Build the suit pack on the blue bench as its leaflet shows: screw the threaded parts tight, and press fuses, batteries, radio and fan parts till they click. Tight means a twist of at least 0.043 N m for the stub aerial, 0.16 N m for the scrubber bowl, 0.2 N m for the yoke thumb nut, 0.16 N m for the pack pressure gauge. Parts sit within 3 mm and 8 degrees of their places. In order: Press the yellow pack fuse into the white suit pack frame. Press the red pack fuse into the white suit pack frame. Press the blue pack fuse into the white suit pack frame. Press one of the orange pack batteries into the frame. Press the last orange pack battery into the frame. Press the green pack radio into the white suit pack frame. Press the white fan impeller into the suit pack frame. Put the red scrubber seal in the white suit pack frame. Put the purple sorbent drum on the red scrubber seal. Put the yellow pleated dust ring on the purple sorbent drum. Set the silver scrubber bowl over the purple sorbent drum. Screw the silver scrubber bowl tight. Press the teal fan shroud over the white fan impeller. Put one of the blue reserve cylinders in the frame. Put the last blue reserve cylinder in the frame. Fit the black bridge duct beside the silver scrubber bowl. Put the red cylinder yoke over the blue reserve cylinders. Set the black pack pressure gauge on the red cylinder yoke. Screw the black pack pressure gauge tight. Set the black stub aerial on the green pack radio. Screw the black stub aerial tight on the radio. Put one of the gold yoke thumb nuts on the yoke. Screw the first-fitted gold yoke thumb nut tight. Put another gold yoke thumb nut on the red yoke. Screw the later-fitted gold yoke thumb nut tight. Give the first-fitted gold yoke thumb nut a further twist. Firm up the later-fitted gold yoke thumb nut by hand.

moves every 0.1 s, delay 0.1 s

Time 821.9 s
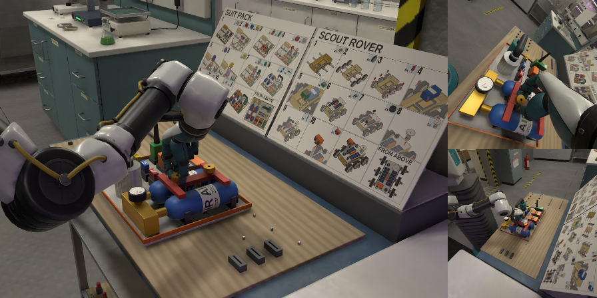C524 R476614468500600500455500589015t513532624i524563625m506562624r490540560l479540554e441576386

R497497500500516500500
hold
Rr500501499l500501498
hold
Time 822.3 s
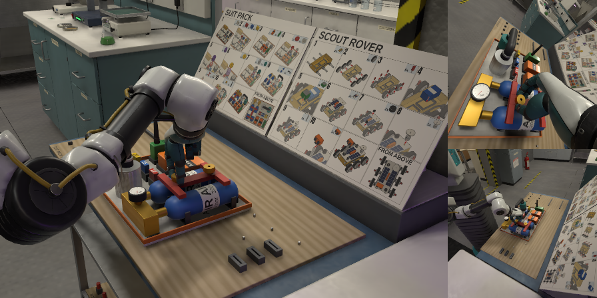C524 R476614468499600500473500596016t514532624i524564625m506562625r490541557l478541552e439577381

R497498501500503500500
R497498501500518500500r499502499
R497498501500532500500
R497497501501525499500
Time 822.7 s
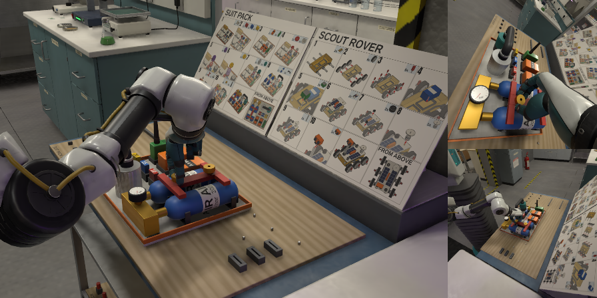C524 R476615468499600499484500599016t514532624i524564625m506562624r490542556l478542551e438578380

hold
R498498502500502500500
hold
hold
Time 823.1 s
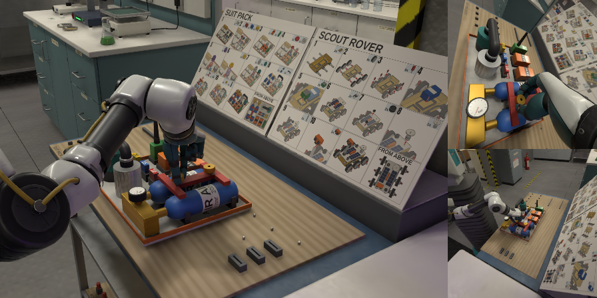C524 R476615468500600500506500600016t514532624i524564625m506562625r490543556l478542551e434581378

R498498502500518500500
R498498502500534500500
R497497502501526499500
hold
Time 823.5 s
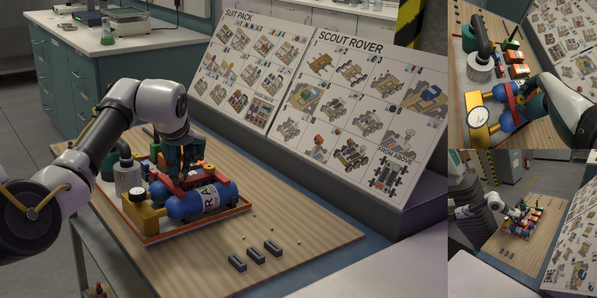C524 R476615468499600500530500595016t514532624i524563625m506562625r489543556l478542551e429584378

R499498502500502500500
Rt509531487
R498498502500503500500
R498498502500518500500
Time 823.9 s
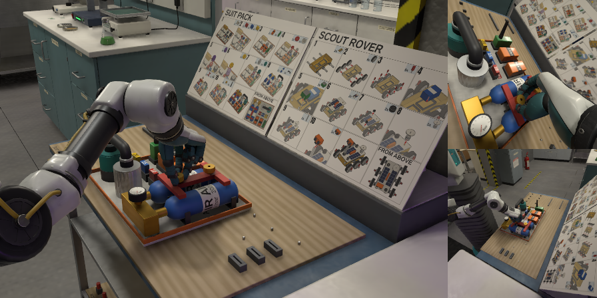C524 R476615468500600500539500592016t513532624i524563625m506562625r489543556l478542551e427586379

R498498502500532500500
R498497502500525500500
R498498503500511499500
R499498502
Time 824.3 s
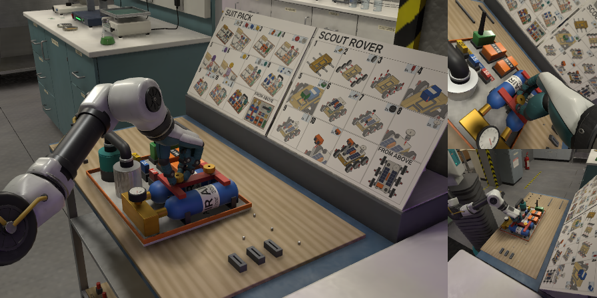C524 R476614468499600500565500576016t513532624i524563625m506562625r489543556l478542551e419590384

hold
R499498502500503500500
R499498502500518500500
R499498502500532500500
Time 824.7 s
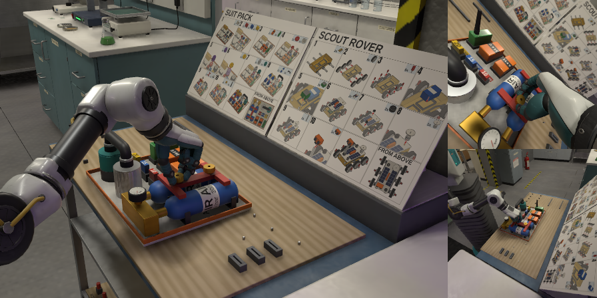C524 R476615468500600500568500574015t513532624i524563625m506562625r489543556l478542551e418591386

R499498503500525500500
R499498503500511500500t511531487i497485494m499486493
hold
R500497501
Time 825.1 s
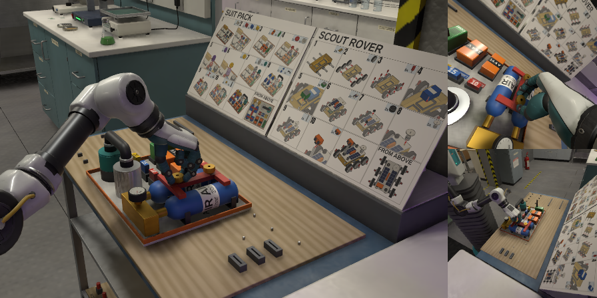C524 R475615468500600501587500550015t511532624i524562625m506563625r489543556l478542551e411593393

R500497501499502499500t514531486
R500498502499509499500
R500498502500516500500
R500497502500512500500
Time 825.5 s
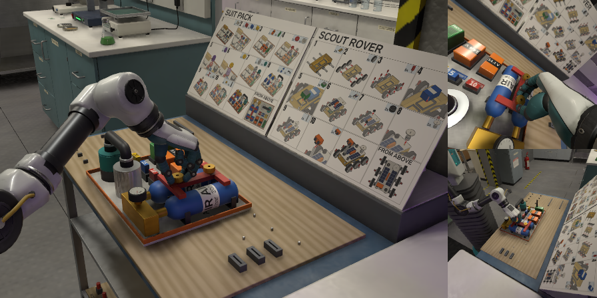C524 R476615468500600500591500542016t512532624i523562625m506562624r489543556l478542551e409593397

hold
R500497502500502499500
Rt514532486
hold
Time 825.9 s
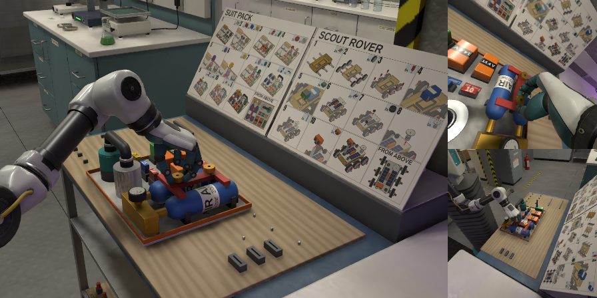C524 R476615468500600500594500535016t512532624i523562625m506562624r489543556l478542551e408593398

R500497501500502500500
R500498501500509500500
R500498502500516500500
R500497502500513500500
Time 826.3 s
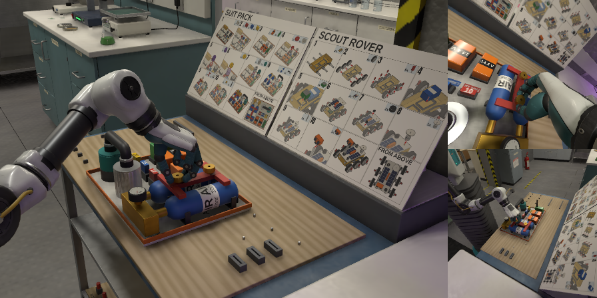C524 R476615468500600500595501531016t512532624i523562625m506562624r489543556l478542551e408593399

Rt515532486
hold
hold
Rt509517495i499493498m499493497
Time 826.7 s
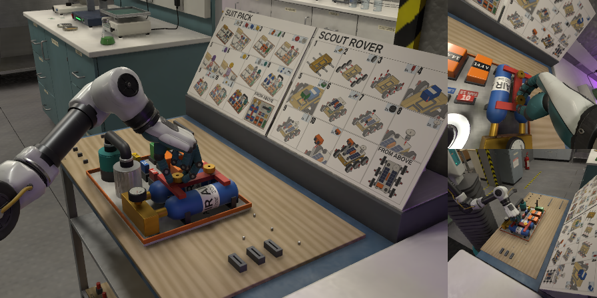C524 R476615468499600500598501521016t512531624i523562625m506562624r489543556l478542551e407593402

Rt499500500i500499500m500499500
Rt500498500i500502500m500502500
Rt501496500i500504500m500504500
Rt503493500i500508500m500508500r500499502l500499501
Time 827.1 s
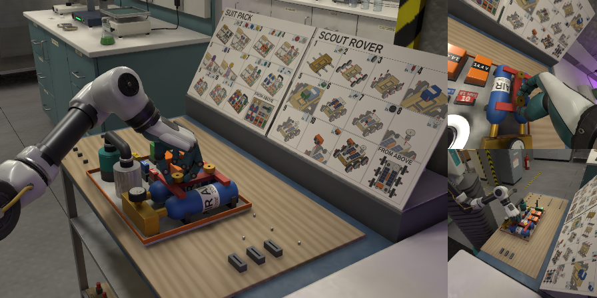C524 R476614468499600500598501520020t510528624i524563625m506564625r489543556l478542551e407593402

Rt505494500i500506501m500505501r501497503l501498505
Ri500503501r500499505l500499504
Rt502500500r500499503l501498504
R499497499r500500502l501499504
